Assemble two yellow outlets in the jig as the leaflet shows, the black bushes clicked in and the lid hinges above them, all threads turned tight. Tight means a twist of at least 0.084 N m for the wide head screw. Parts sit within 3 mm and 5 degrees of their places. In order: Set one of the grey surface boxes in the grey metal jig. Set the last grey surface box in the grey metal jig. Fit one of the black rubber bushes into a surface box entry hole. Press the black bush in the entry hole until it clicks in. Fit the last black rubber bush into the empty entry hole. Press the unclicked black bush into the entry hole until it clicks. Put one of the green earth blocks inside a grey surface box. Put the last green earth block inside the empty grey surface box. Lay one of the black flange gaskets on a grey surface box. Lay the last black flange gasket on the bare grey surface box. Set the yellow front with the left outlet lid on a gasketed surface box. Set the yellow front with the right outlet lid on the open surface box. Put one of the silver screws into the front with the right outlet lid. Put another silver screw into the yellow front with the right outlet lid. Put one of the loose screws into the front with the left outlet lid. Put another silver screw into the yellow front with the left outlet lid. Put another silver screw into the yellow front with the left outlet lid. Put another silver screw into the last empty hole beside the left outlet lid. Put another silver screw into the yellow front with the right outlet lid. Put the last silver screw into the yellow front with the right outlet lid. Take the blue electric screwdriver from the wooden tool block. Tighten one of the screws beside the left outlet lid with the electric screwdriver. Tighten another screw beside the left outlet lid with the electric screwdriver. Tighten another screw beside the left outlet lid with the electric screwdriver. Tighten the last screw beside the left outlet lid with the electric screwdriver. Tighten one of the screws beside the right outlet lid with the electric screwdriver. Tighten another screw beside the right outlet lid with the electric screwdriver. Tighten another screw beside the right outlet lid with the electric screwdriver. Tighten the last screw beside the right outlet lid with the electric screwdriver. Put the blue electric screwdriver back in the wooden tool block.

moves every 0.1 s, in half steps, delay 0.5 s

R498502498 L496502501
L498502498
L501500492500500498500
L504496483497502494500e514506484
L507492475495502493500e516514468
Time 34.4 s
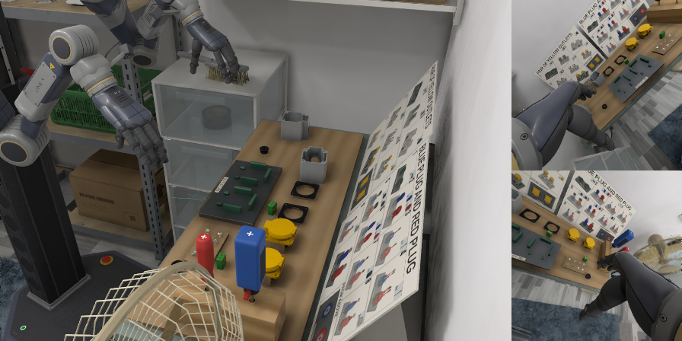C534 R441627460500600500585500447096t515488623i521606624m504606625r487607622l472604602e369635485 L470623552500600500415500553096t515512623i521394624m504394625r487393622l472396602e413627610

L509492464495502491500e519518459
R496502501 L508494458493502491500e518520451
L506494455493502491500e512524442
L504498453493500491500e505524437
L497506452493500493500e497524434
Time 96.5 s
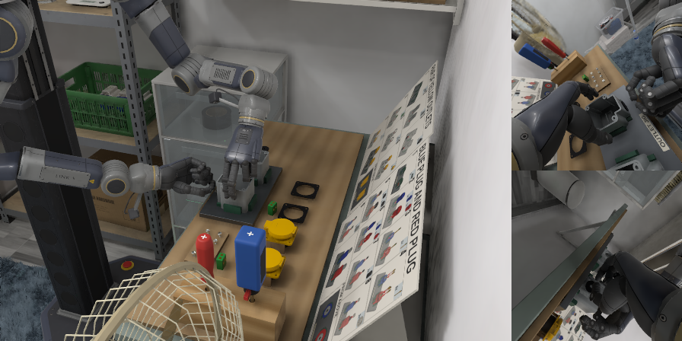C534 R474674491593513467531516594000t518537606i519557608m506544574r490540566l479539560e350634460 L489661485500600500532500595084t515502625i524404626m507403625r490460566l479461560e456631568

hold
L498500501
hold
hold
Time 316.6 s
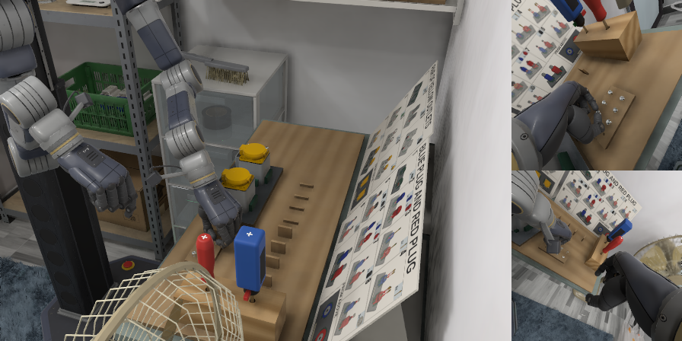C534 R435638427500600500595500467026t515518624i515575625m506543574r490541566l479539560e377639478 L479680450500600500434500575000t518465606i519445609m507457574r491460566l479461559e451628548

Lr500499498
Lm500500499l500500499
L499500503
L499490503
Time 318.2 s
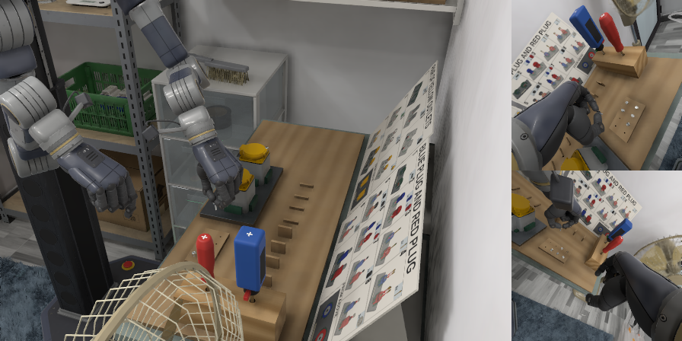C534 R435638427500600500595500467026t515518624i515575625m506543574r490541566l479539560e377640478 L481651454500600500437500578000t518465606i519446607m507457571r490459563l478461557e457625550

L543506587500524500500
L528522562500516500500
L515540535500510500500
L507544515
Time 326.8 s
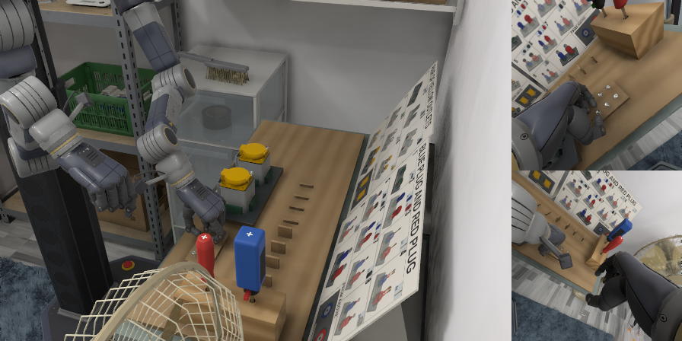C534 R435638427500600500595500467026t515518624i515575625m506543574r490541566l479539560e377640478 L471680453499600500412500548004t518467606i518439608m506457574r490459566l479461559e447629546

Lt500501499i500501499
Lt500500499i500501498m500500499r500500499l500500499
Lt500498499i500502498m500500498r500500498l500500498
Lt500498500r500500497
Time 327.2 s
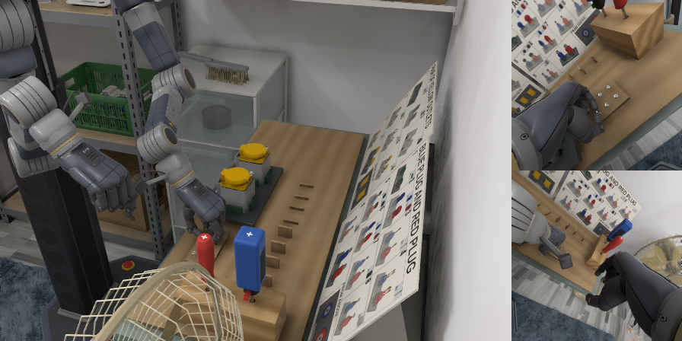C534 R435638427500600500595500467026t515518624i515575625m506543574r490541566l479539560e377640478 L471680453499600499412500548000t518465606i519444608m506457574r490459566l479461559e447629546

Li500502500m500500498
Ll500500499
L499500503
L499490503
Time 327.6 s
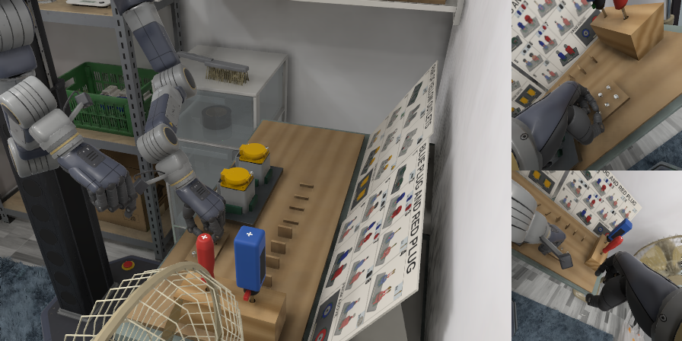C534 R435638427500600500595500467026t515518624i515575625m506543574r490541566l479539560e377640478 L471680453499600499412500548000t517465606i519446607m506457573r490459565l479461559e447629546

L501478502500498500500
L502458508500496500500
L504442513500494500500
L508424525500488500500
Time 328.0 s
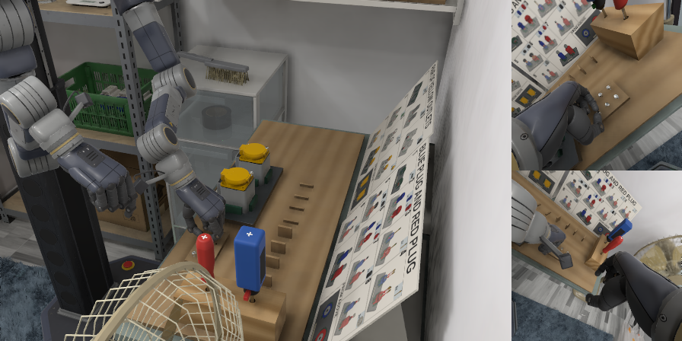C534 R435638427500600500595500467026t515518624i515575625m506543574r490541566l479539560e377640478 L471680453499600499412500548000t517465606i519446608m506457571r490459563l478461557e447629546

L512412536502484499500e517492501
L516414550502478499500e518492503
L519424559500472500500e513496506
L523444570500466500500
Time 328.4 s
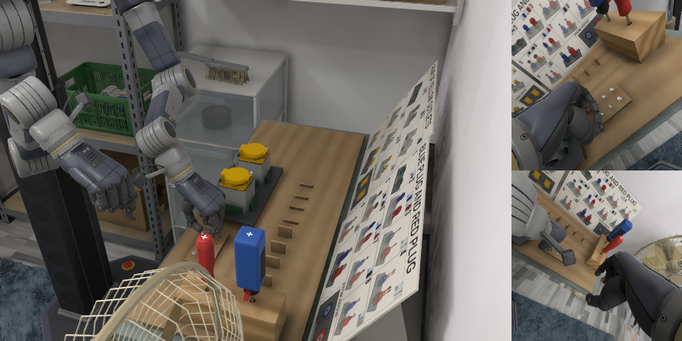C534 R435638427500600500595500467026t515518624i515575625m506543574r490541566l479539560e377640478 L472673454499600500411500546000t517465607i519446608m506457571r490459563l478461557e447629546

L525466578502464499500
L526486580502462499500
L526498580502462499500
L526502580502460499500
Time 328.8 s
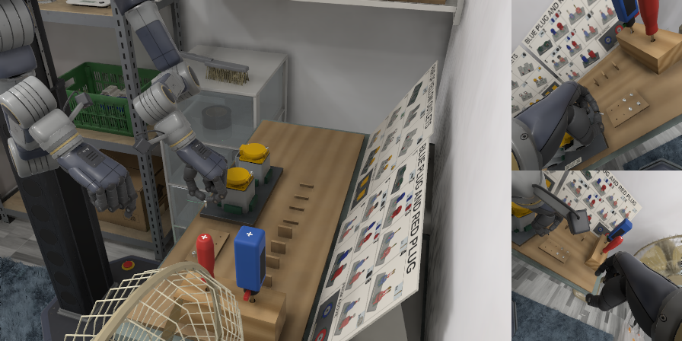C534 R435638427500600500595500467026t515518624i515575625m506543574r490541566l479539560e377640478 L475654462500600499406500533000t517465607i519446608m506457571r490459563l478461557e450628547

L524506576502462499500
L518524555502474499500
L510540532502486499500
L503542516500494500500
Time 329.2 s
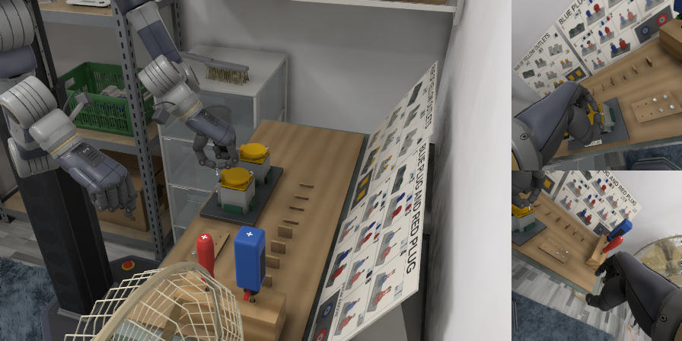C534 R435638427500600500595500467026t515518624i515575625m506543574r490541566l479539560e377640478 L481648481500600499400500503000t517465607i519446608m506457571r490459563l478461557e448631553

L499536504500498500500
L498524501
L498512501
L499506503
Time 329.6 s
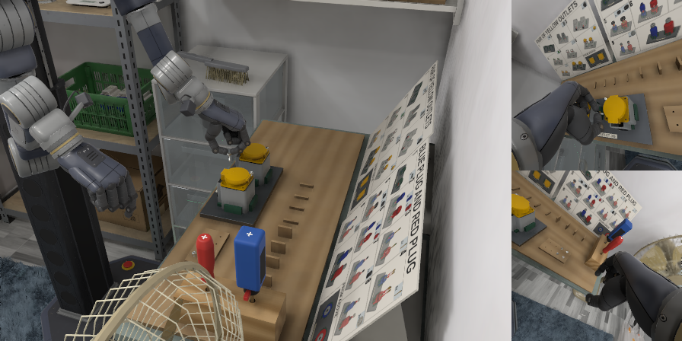C534 R435638427500600500595500467026t515518624i515575625m506543574r490541566l479539560e377640478 L485651492500600500401500483000t517465606i519446608m506457571r490459563l478461557e443634558

L499504503
hold
hold
L497504505
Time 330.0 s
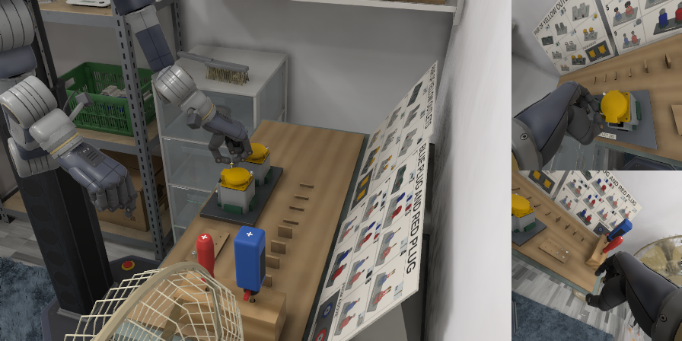C534 R435638427500600500595500467026t515518624i515575625m506543574r490541566l479539560e377640478 L486657493500600500402500481000t517465606i519446608m506457571r490459563l478461557e441635560

L494508508
L496508506
L499508503
L499508503
L499508503
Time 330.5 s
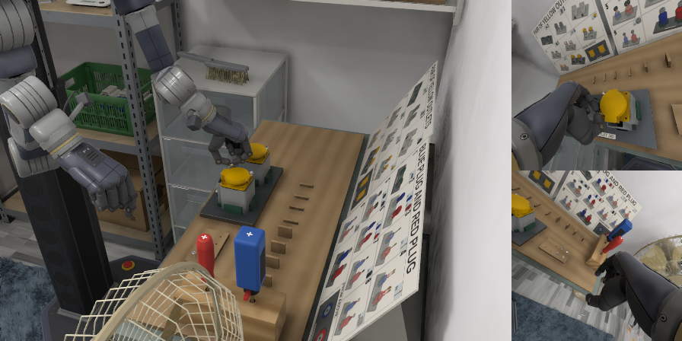C534 R435638427500600500595500467026t515518624i515575625m506543574r490541566l479539560e377640478 L486658494500600500402500481000t517465606i519446608m506457571r490459563l478461557e441636560

hold
hold
hold
hold
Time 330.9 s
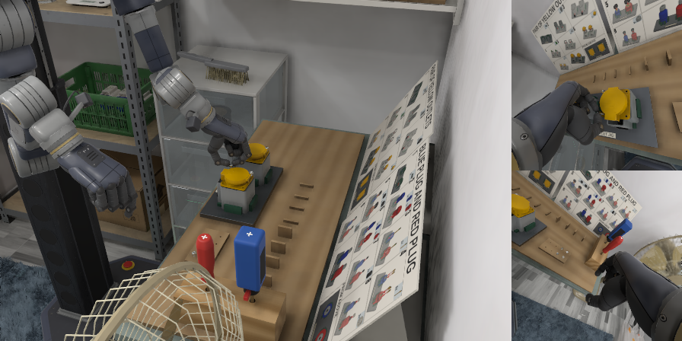C534 R435638427500600500595500467026t515518624i515575625m506543574r490541566l479539560e377640478 L485659494500600500402500481000t517465606i519446608m506457571r490459563l478461557e440636561

hold
L500506500501500502500
L500508500504500505500
L501508502504500507500
L501508502504500507500
hold
L498504501501500502500
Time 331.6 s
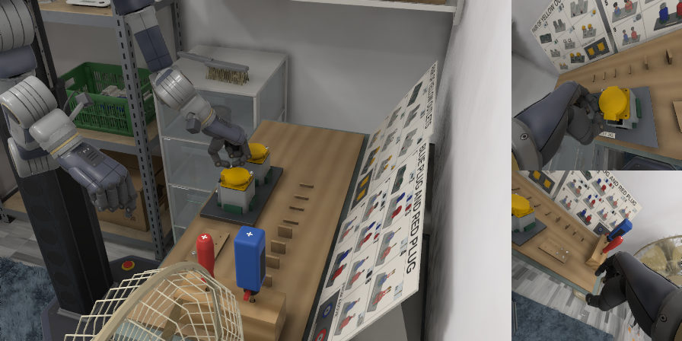C534 R435638427500600500595500467026t515518624i515575625m506543574r490541566l479539560e377640478 L485660494500600500402500481000t517465607i519446608m506457571r490459563l478461557e440636561

Li500501500
hold
hold
Lt500501501i500499500
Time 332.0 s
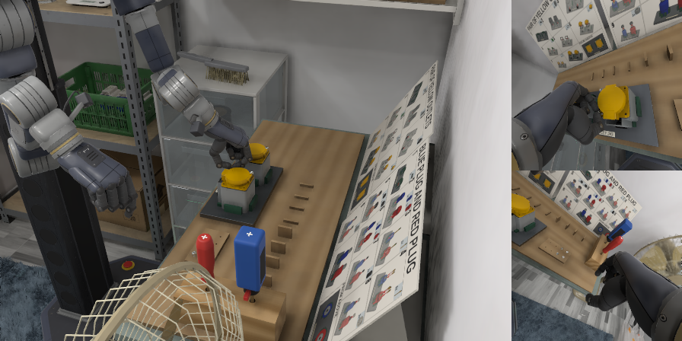C534 R435638427500600500595500467026t515518624i515575625m506543574r490541566l479539560e377640478 L486661494495600504402496481000t517463605i519447608m506457571r490459563l478461557e441635559

Lt500504501i499494500m500500502r500500502l501500502
Lt500505501i499491500l500500502
Lt500506502m500500502r500500502l500500502
Lm500499502r500500502
Lt501504502
Lt500502501
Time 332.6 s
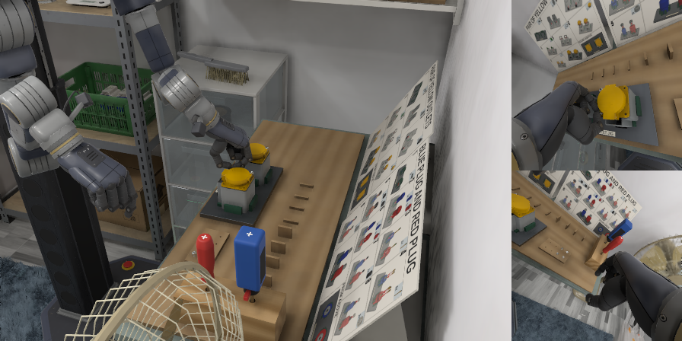C534 R435638427500600500595500467026t515518624i515575625m506543574r490541566l479539560e377640478 L485661494494600504402495481000t517463605i519445608m506457571r490460563l478461557e442635559

Lt500500499
hold
Lt500499500
hold
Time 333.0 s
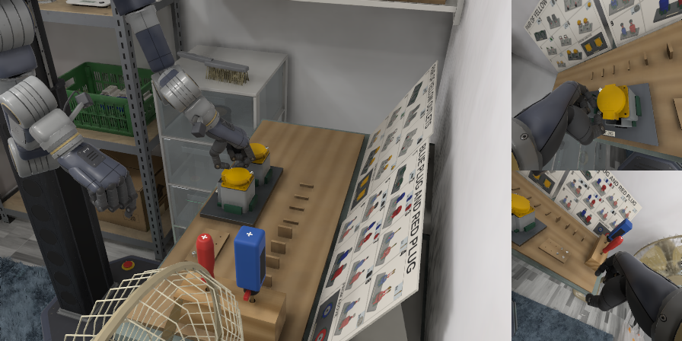C534 R435638427500600500595500467026t515518624i515575625m506543574r490541566l479539560e377640478 L485662494494600504402495481007t518469607i518438608m506456574r490460566l478461559e441635559

Rt500497500i500505501
Rt500488502i499515502
Rt500478500i500524500
Rt500475498i500523497
Rt500482497i501515497
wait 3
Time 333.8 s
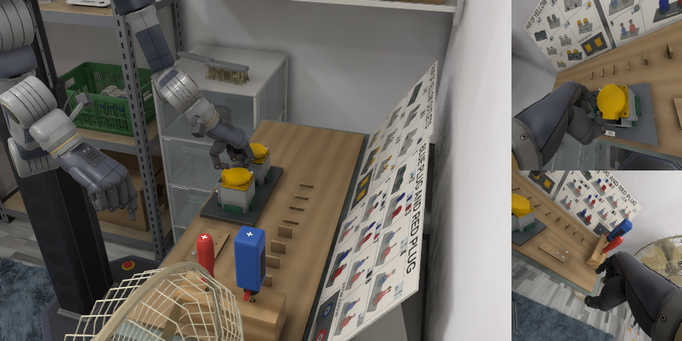C534 R435638427500600500595500467052t515502626i515595626m506543574r490541566l479539560e377640478 L485661494494600504402495481006t518468607i518438608m506456574r490460566l478461559e441635559

hold
hold
hold
R517518507499492498500t500511502i499488502 L498486501e516494497
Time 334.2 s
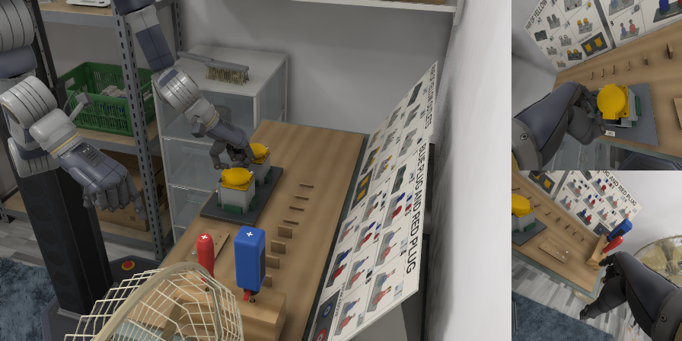C534 R435638427500600500595500467071t515488623i515606624m506543574r490541566l479539560e377640478 L485661494494600504402495481006t518468607i518438608m506456574r490460566l478461559e441635559

R540536514499484498500t501516501i500483500 L499470504
R561552518500476500500t500515498i500485497 L502466520500504500500
R574562520500472500500t500510493i500488488 L506472538500508500500
R578566521499470498500t500510486i501488484 L511478566499514498500
R579566523497470499500t501510485i501490487 L514484588497522497500
R579566523497470499500t501512489i501490494 L513488599497524499500
R579566523499470498500t501512495i501491499 L513488601499524498500
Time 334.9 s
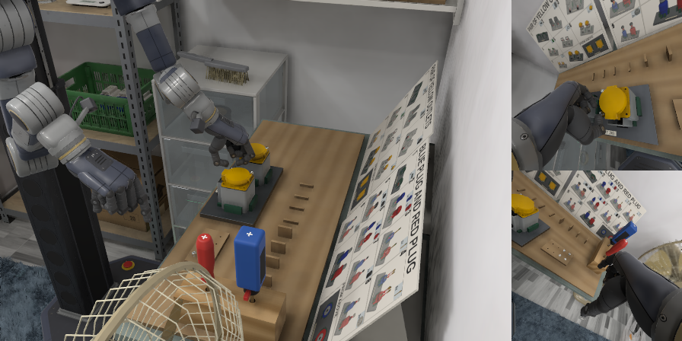C534 R441643429500600500597500476051t515501625i515591625m506543574r490541566l479539560e376640478 L486657495495600503402495482006t518468607i518438608m506456574r490460566l478461559e443635560

R574564520499472498500t501510498i501489500 L515488598499524496500
R566562517499476498500t501509499i501495500 L517488598499522496500
R541552510499484498500i501496500 L517488598499522498500
R514538504t500498500i501497499 L515488598499524498500
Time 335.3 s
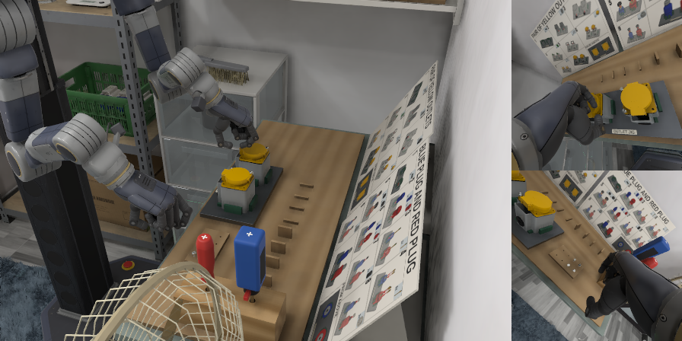C534 R461659434500600500600500501027t516516608i516575608m506543574r490541566l479539560e380640474 L489652513496600502400496497006t518468607i518438608m506456574r490460566l478461559e430639571

R503524501t500504497i502488494m500500498r500500498l500501498 L512490597497524499500
R499514503t500501500i499499500m500501500r500500501l501500500 L512490589497522499500
Rt500502501i499503502m500500501r500500501 L510492564499516498500
Rl500500501 L506496540501510497500
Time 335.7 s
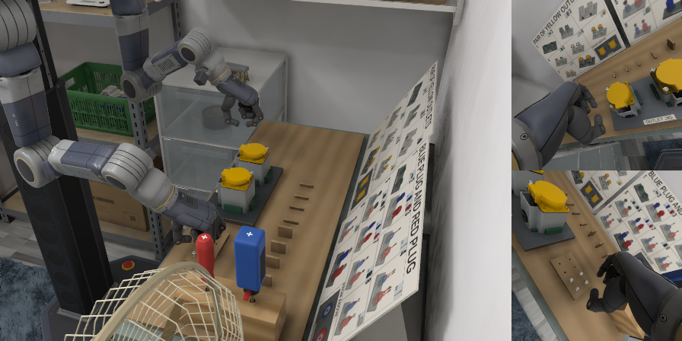C534 R474671437500600500598500518012t517527606i518566608m506543574r490541566l479539560e387640469 L492649532498600502401498512006t518468607i518438608m506456574r490460566l478461559e412640573

R499502498 L503500522502506499500
L500500513500504500500
hold
hold
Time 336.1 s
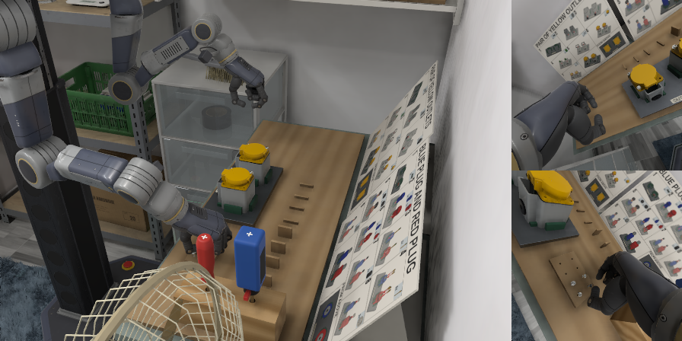C534 R475676438500600500598500519007t517530605i518560606m506544573r490540565l479539559e386640470 L496646552499600500404499528006t518468607i518438608m506456574r490460566l478461559e409640570

hold
R498502501500498500500
hold
L497504499
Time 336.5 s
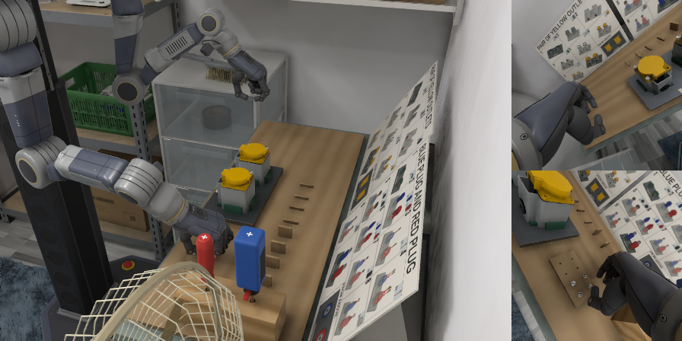C534 R475676437500600500598500519009t517530607i518564608m506543575r490541566l478539560e386640470 L497645557500600500405500532006t518468607i518438608m506456574r490460566l478461559e410640570

hold
hold
hold
hold
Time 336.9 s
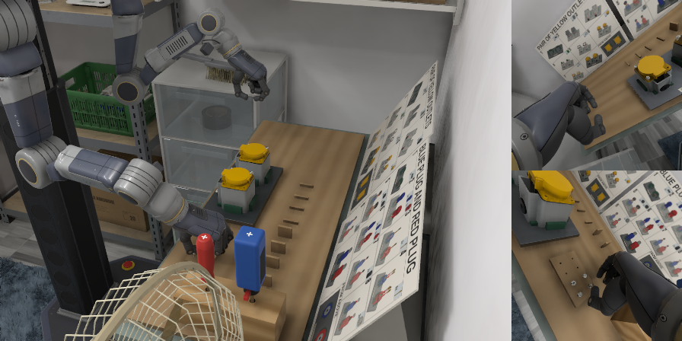C534 R475676437500600500598500520009t517530607i518564608m506543575r490541566l478539560e386640470 L497645556500600500405500532006t518468607i518438608m506456574r490460566l478461559e410640570

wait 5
R497500499
hold
hold
hold
R498512501
R498520501500502500500
R496522501
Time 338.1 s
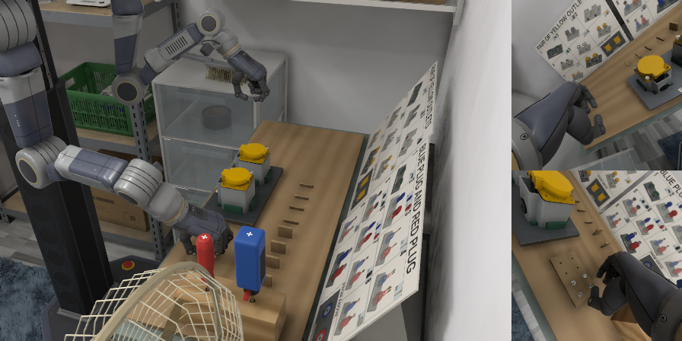C534 R475676437500600500598500520009t517530607i518564608m506543575r490541566l478539560e386640470 L497646556500600500405500532006t518468607i518438608m506456574r490460566l478461559e410640570

R496520501
hold
R498504501
hold
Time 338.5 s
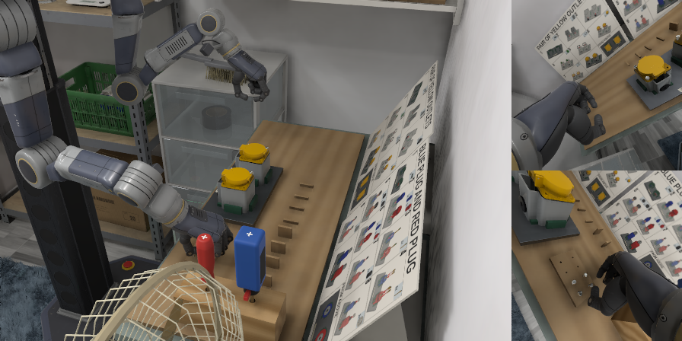C534 R475678437500600500598500520009t517530607i518564608m506543575r490541566l478539560e386640470 L497646556500600500405500532006t518468607i518438608m506456574r490460566l478461559e410640570

hold
Rt501505500i501495500
hold
Ri500494500
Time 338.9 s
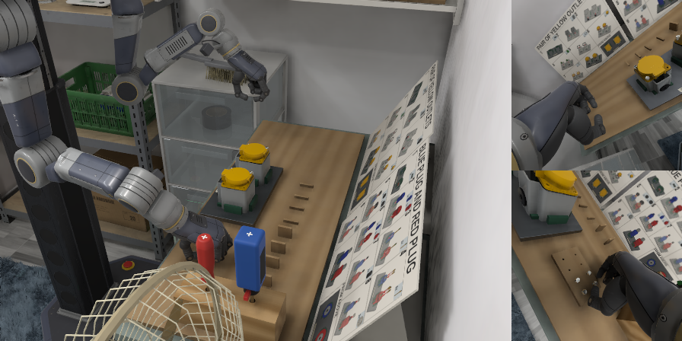C534 R474680437500600500598500519009t517530607i518564608m506543575r490541566l478539560e385640470 L497646556500600500405500532006t518468607i518438608m506456574r490460566l478461559e410640570

Rt500502500i501494500
Ri501494500
Rt500502499i501494499
Rt500498499i500499499
Rt500499499i500499499m500500498r500500499l501500499
Rt500500499i500500499r500500498l501500498
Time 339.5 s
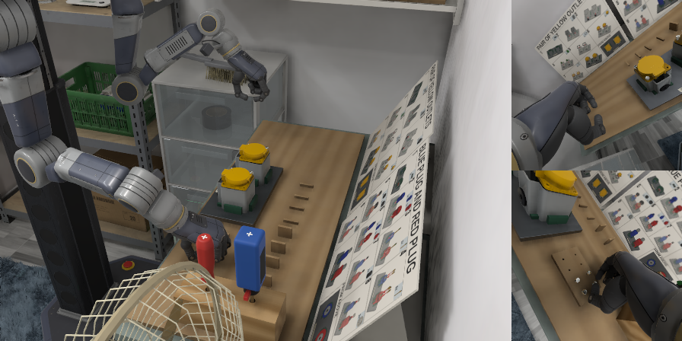C534 R474680437500600500598500519000t518535607i518557608m506543575r490541566l478539560e385640470 L497646556500600500405500532006t518468607i518438608m506456574r490460566l478461559e410640570

Rt500502500i500498500m500500497r500500497
Rl500500498
Rm500500498
Ri500499499r500500499
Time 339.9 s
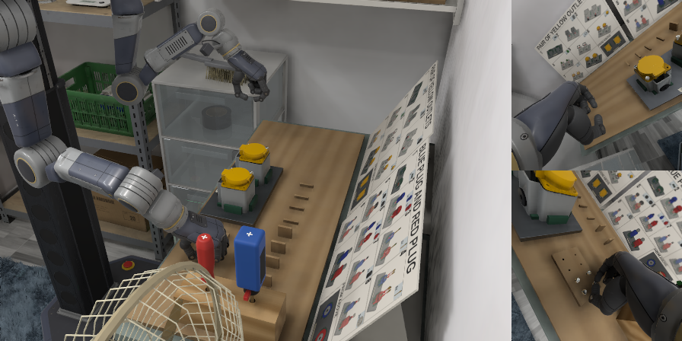C534 R474680437500600500598500519000t518534606i519554608m506543574r490541566l479539560e385640470 L496646556500600500405500532006t518468607i518438608m506456574r490460566l478461559e410640570

R498498501
R498486501
R500470500
R500454500
